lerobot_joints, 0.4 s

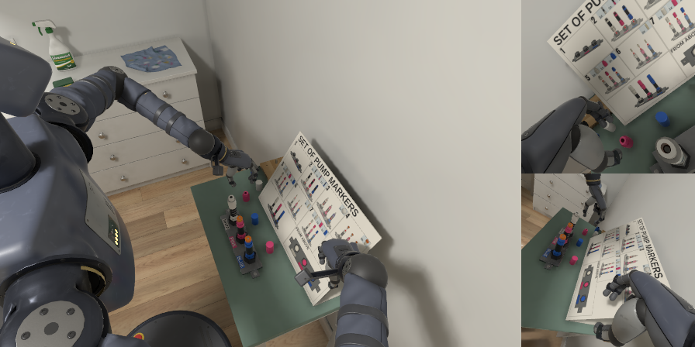R joints 75 52 -93 99 97 -44 -31, 519 -157 202, 0 0 -100, 34 94 0, 45, tips 15 16 124, 23 77 125, 6 77 125, -10 40 66, -22 40 60. L joints 49 66 -84 117 23 -51 69, 468 269 116, 0 1 -100, -100 8 0, 45, tips 15 -17 124, 23 -77 125, 6 -76 126, -10 -40 66, -21 -39 60. Torso joints 824. Camera 243 -423 929, 26 63 -73, 91 -41 -3
{"right_j1.pos": 75.4, "right_j2.pos": 52.0, "right_j3.pos": -92.6, "right_j4.pos": 99.0, "right_j5.pos": 97.1, "right_j6.pos": -44.0, "right_j7.pos": -31.2, "right_grip.pos": 47, "right_thumb_x.pos": 14.9, "right_thumb_y.pos": 16.3, "right_thumb_z.pos": 124.2, "right_index_x.pos": 23.5, "right_index_y.pos": 76.7, "right_index_z.pos": 125.4, "right_middle_x.pos": 6.4, "right_middle_y.pos": 76.8, "right_middle_z.pos": 125.4, "right_ring_x.pos": -9.6, "right_ring_y.pos": 40.4, "right_ring_z.pos": 65.5, "right_little_x.pos": -21.6, "right_little_y.pos": 39.5, "right_little_z.pos": 59.5, "left_j1.pos": 48.7, "left_j2.pos": 65.9, "left_j3.pos": -83.6, "left_j4.pos": 116.7, "left_j5.pos": 23.1, "left_j6.pos": -51.1, "left_j7.pos": 69.1, "left_grip.pos": 47, "left_thumb_x.pos": 14.9, "left_thumb_y.pos": -17.0, "left_thumb_z.pos": 124.4, "left_index_x.pos": 23.4, "left_index_y.pos": -77.0, "left_index_z.pos": 125.5, "left_middle_x.pos": 6.2, "left_middle_y.pos": -76.5, "left_middle_z.pos": 125.6, "left_ring_x.pos": -9.7, "left_ring_y.pos": -40.3, "left_ring_z.pos": 65.9, "left_little_x.pos": -21.1, "left_little_y.pos": -38.7, "left_little_z.pos": 59.8, "t1.pos": 823.9}

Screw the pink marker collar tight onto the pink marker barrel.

{"right_j1.pos": 75.6, "right_j2.pos": 52.0, "right_j3.pos": -92.5, "right_j4.pos": 99.1, "right_j5.pos": 97.2, "right_j6.pos": -44.3, "right_j7.pos": -31.0, "right_grip.pos": 47, "right_thumb_x.pos": 15.0, "right_thumb_y.pos": 16.4, "right_thumb_z.pos": 124.3, "right_index_x.pos": 23.9, "right_index_y.pos": 76.5, "right_index_z.pos": 125.3, "right_middle_x.pos": 6.4, "right_middle_y.pos": 76.7, "right_middle_z.pos": 125.3, "right_ring_x.pos": -9.6, "right_ring_y.pos": 40.4, "right_ring_z.pos": 65.2, "right_little_x.pos": -21.2, "right_little_y.pos": 39.5, "right_little_z.pos": 58.9, "left_j1.pos": 44.8, "left_j2.pos": 58.5, "left_j3.pos": -81.6, "left_j4.pos": 112.9, "left_j5.pos": 16.1, "left_j6.pos": -68.0, "left_j7.pos": 91.1, "left_grip.pos": 47, "left_thumb_x.pos": 14.6, "left_thumb_y.pos": -16.3, "left_thumb_z.pos": 124.4, "left_index_x.pos": 23.4, "left_index_y.pos": -77.0, "left_index_z.pos": 125.5, "left_middle_x.pos": 6.2, "left_middle_y.pos": -76.5, "left_middle_z.pos": 125.6, "left_ring_x.pos": -9.8, "left_ring_y.pos": -40.7, "left_ring_z.pos": 65.5, "left_little_x.pos": -20.8, "left_little_y.pos": -38.7, "left_little_z.pos": 59.8, "t1.pos": 821.4}
